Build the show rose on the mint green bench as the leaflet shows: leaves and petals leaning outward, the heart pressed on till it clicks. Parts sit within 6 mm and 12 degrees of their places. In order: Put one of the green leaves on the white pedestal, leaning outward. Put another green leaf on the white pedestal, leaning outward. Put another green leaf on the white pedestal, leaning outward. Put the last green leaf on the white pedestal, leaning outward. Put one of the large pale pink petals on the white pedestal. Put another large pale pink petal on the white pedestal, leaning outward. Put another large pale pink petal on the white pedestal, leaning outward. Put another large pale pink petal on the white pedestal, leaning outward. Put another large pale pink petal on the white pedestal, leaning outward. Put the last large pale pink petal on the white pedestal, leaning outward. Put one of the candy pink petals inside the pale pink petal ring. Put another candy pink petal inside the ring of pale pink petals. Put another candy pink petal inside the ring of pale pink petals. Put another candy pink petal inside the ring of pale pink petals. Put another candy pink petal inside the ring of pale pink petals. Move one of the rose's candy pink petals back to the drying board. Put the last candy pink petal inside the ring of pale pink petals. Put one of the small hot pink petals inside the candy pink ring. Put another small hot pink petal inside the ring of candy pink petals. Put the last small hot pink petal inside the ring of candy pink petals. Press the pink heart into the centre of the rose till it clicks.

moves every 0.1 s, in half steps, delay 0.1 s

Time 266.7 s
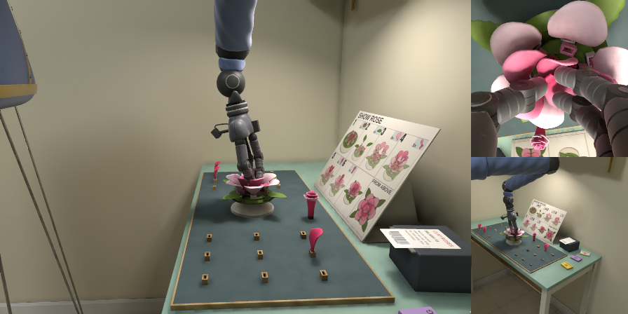C514 R512570463521598492530502595005t500487676i515514678m485514678e503429380

hold
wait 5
Rt500503499
hold
hold
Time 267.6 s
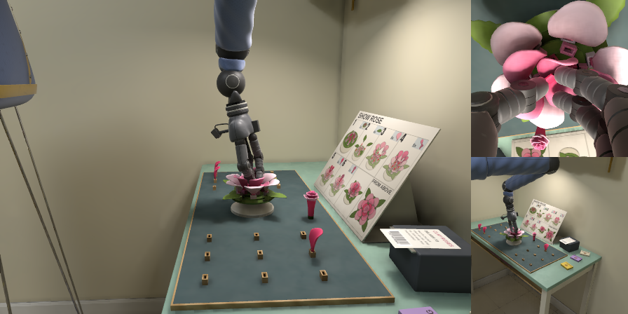C514 R512570463521598492530502595004t500488676i515515678m485514678e503429380

Rt500503499
hold
hold
hold
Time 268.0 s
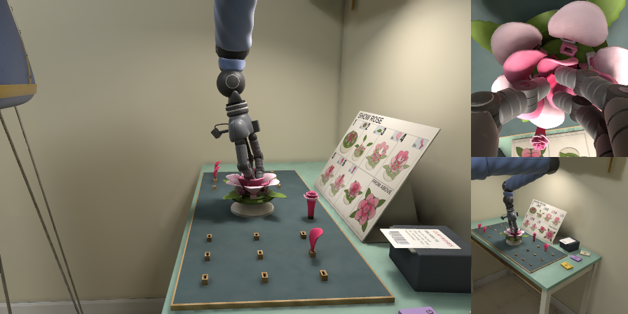C514 R512570463521598492530502595003t500489676i515515678m485514678e503429380

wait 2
R498498502t500501500
hold
R498496502
R498494502
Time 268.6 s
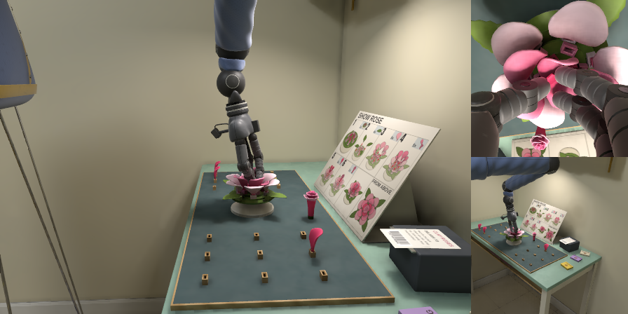C514 R512570463521598492530502595003t500489676i515515678m485514678e503428380

R498492502t500502499
hold
hold
hold
